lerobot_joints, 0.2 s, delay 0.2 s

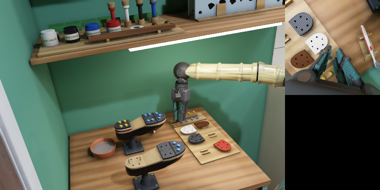R joints 108 19 77 74 -60 -85 -76, 838 40 68, -13 16 -98, 79 62 -1, 18. Torso joints 401. Base. Camera -200 464 792, 86 -20 -46, -28 -96 -10
{"j1.pos": 108.4, "j2.pos": 19.0, "j3.pos": 76.5, "j4.pos": 74.1, "j5.pos": -59.6, "j6.pos": -85.4, "j7.pos": -75.9, "grip.pos": 16, "t1.pos": 400.6, "forward.pos": 0.0, "left.pos": 0.0, "turn_left.pos": 0.0}

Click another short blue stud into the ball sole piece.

{"j1.pos": 108.1, "j2.pos": 19.2, "j3.pos": 76.0, "j4.pos": 74.8, "j5.pos": -60.0, "j6.pos": -84.4, "j7.pos": -75.7, "grip.pos": 16, "t1.pos": 400.5, "forward.pos": 0.2, "left.pos": 0.0, "turn_left.pos": 0.0}
